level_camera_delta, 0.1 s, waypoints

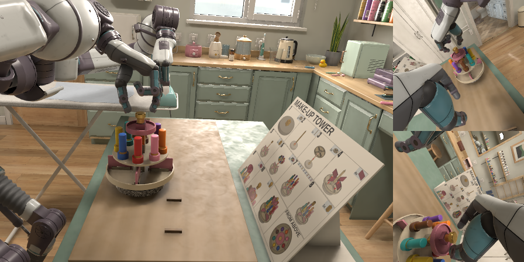R -129 259 758, 11 86 -49, 99 -6 12, 27, tips 21 25 153, 22 90 155, 9 54 93. L -107 283 1018, 0 100 1, -17 -1 99, 19, tips 21 -30 153, 22 -85 155, 9 -55 93. Camera 1343, 3 39 92, 100 -7 0

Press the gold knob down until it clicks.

R499477501514487500499t500500500i500500500m500500500 L500500500499499501501t500500500i500500500m500500500
